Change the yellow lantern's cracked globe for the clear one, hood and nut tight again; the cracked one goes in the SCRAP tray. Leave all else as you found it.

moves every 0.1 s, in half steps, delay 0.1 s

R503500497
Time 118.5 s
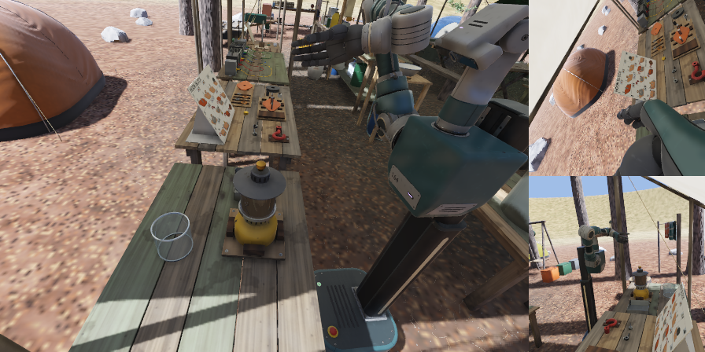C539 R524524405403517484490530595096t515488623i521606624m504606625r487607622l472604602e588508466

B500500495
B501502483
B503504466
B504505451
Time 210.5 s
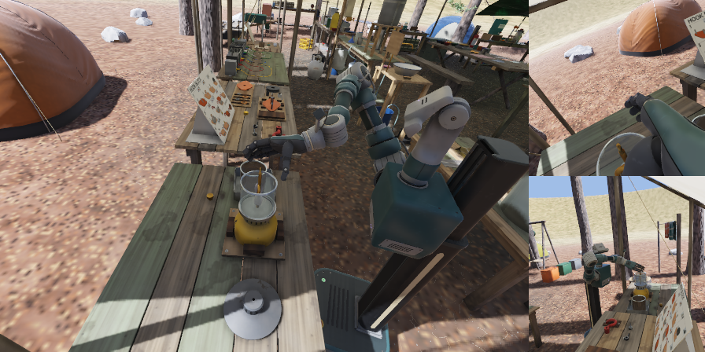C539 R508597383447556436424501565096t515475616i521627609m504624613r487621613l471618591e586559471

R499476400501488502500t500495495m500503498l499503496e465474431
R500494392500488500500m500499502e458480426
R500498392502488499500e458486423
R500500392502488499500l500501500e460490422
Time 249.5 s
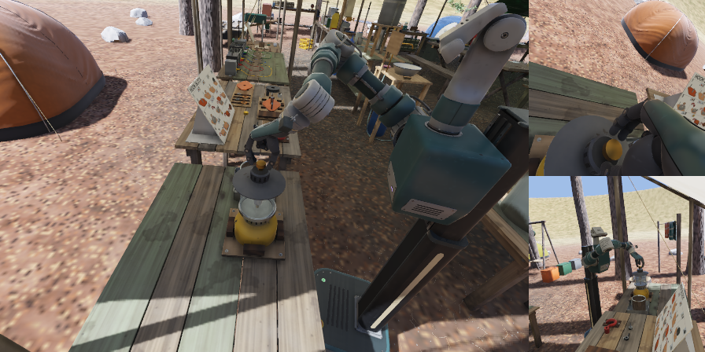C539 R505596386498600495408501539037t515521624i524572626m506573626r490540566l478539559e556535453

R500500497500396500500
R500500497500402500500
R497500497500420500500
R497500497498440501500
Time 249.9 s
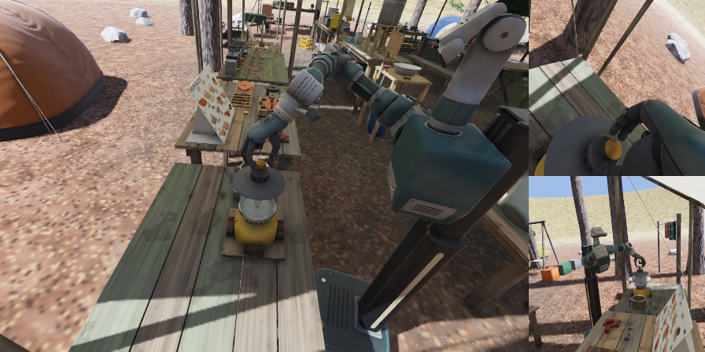C539 R505596386502600495406500465037t515521624i524572626m506573626r490540566l478539559e562545470

R500500497497466500500
hold
R500500497500498500500
hold
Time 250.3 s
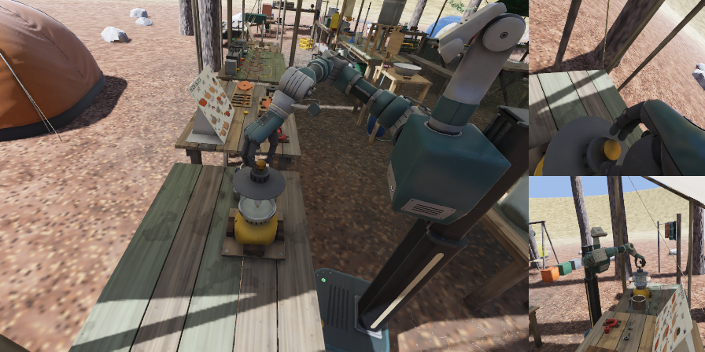C539 R505596386503600495416499446037t515521624i524572626m506573626r490540566l478539559e563551474

hold
Rt500502500i500496500m500497500
Rt500505500i500494500m500495500
Ri500494500m500495500
Rt500504500i500494500m500495500
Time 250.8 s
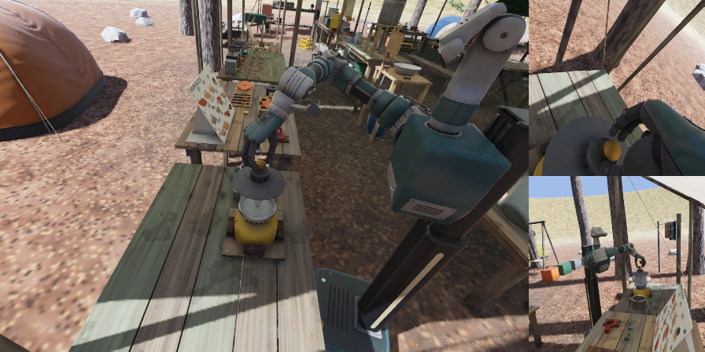C539 R505596386503600495416499446032t515523624i524569626m506571626r490540566l478539559e563551474

Rt500499500i500494500m500495500
Ri500494500m500495500
Ri500493500m500495500
R503500497i500499499m500494500
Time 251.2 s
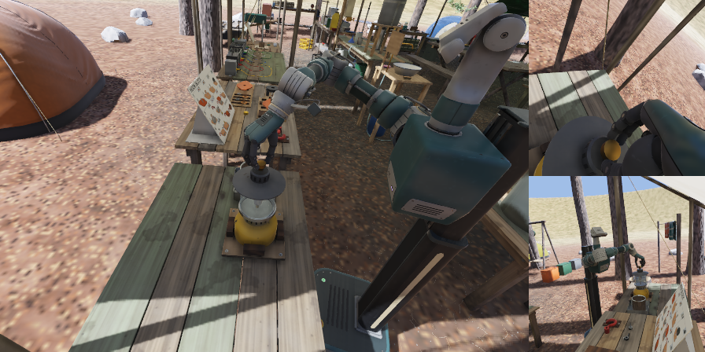C539 R505596386503600495416499446025t515523624i524563626m506564626r490540566l478539559e563551474

Rm500494500
Rm500497500
Rt501508499i499492499m500497498r500500499
Rt501515497i499489498m500494496r500500497l500500498
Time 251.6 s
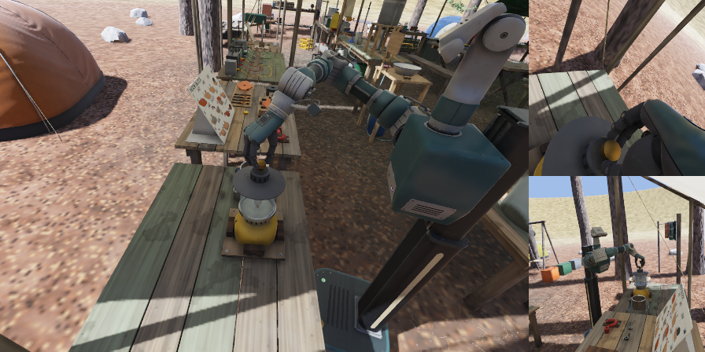C539 R505596386503600495416499446024t515523624i524563625m506561626r490540566l478539559e563551474

R503500497502504499500t502520495i498486496m500491495l501500497
R503500497502524499500r500500497e501480492
R503500497500548500500i497486496m500490496r500500497l501501498
R504500499500572500500i497487496r500500497l501500498e490466469
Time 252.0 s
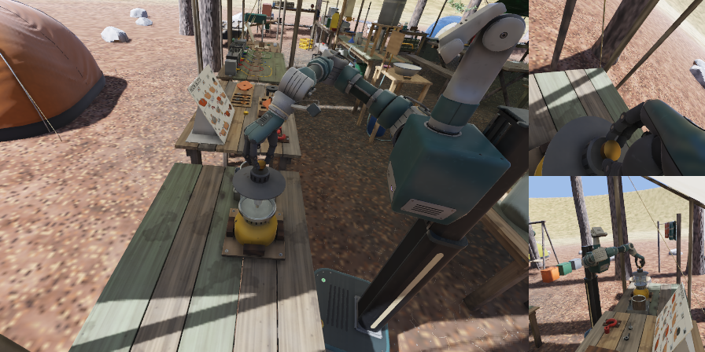C539 R505596386503600495412500453020t514525624i525560626m506560625r490540563l479540557e563549473

R504500499500590500500t503519495r500500497l500500498
R506500498500602500500r500500497l500500498
R506500498500610500500
R506502495500614500500t504519495r500501498l500501498
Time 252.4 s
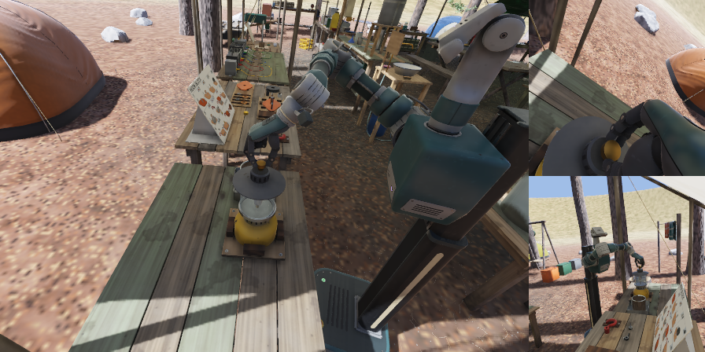C539 R505596387499600493401500513020t514525624i524560626m507560626r490540560l479540554e559540463

R506502495502616499500
R506502495500614497500e473478393
R508502494500614497500r500501499l500501498e484476394
R507502492500616500500e471520416
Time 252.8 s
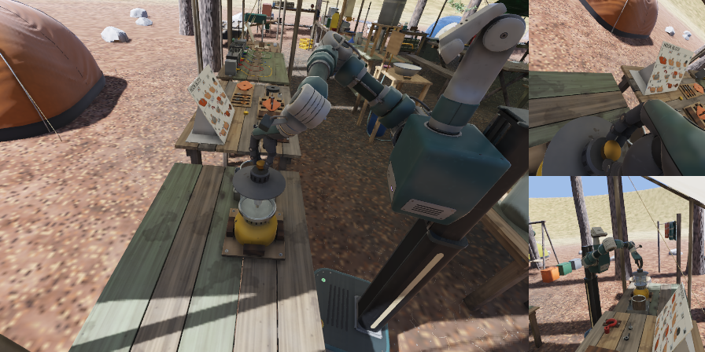C539 R505596387495600496444501583020t514525624i524560626m507560626r490541558l479541552e553534442

R507502492500616500500e464542434
R505504493499614496500t504519495i497486495r499501499e482518433
R505504493500614497500e499492429
R505504491500614500500e504492438
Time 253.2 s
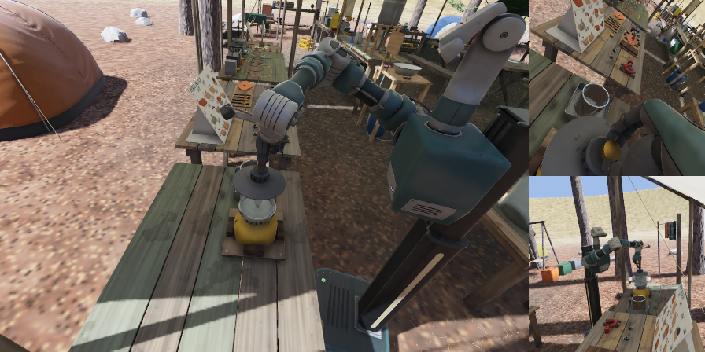C539 R506596387494600501525501597020t514525624i524560626m507560625r490541557l478542551e548537427

R504504492497614500500m499492497r500501499e499502460
R501504492497616500500e490520488
R499504493497616500500e479542528
R499504493497614500500e474562567
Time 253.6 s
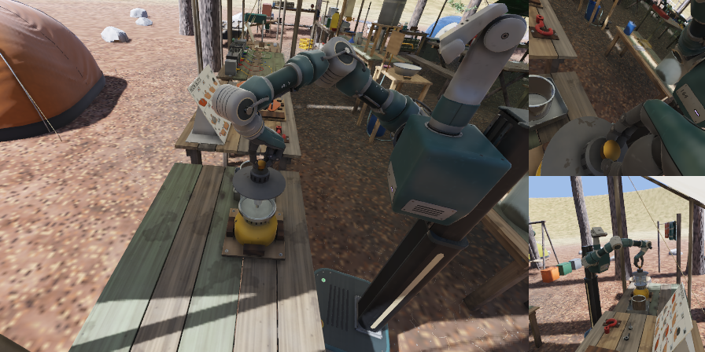C539 R506596386496600505589501545020t516525624i524560626m506559625r490542556l478542551e548536418

R499504496496614501500e477572596
R499504496497616500500e493554603
R499502498497618500500
R499502498498616501500e529502605
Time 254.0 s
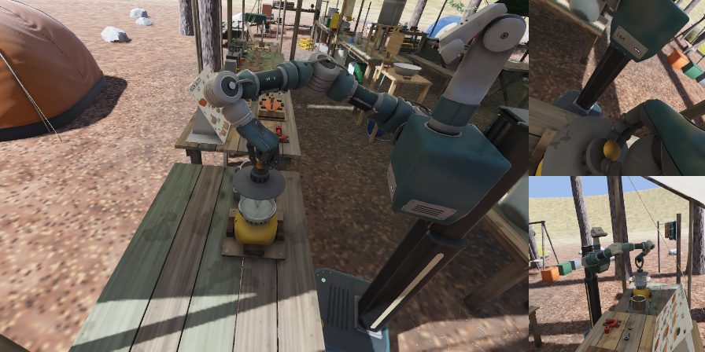C539 R506596386501600506593501463020t515525624i524560626m506559625r490543556l478542551e544548435

R499502498498616501500
R497502500498616501500
R498502501498616501500
R500502500497598503500
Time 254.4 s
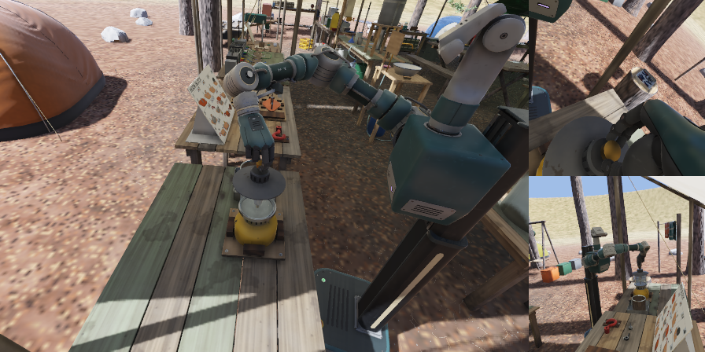C539 R506596385505600503534501406020t515525624i524560626m506560625r490543556l478542551e553544456

R501502502497574503500
R503502500498544501500
R503502500500518500500
hold
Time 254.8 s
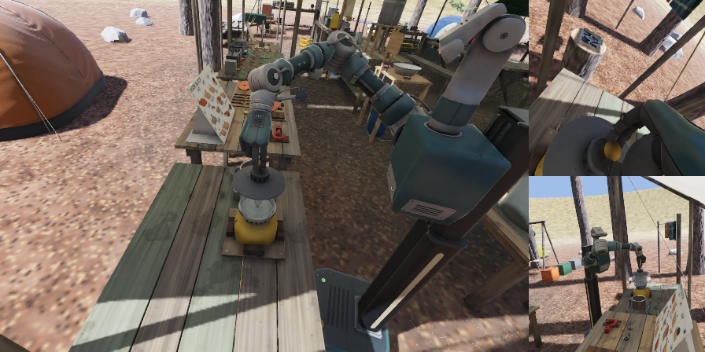C539 R505596385505600499479500402020t514525624i524560626m506560626r490543556l478542551e563536464

hold
R504502499500498500500t504518495i498487495m500493497
R504502499501494502500t502508498i499494498m500497499
R504502499501484502500t500499500i500501500m500501500
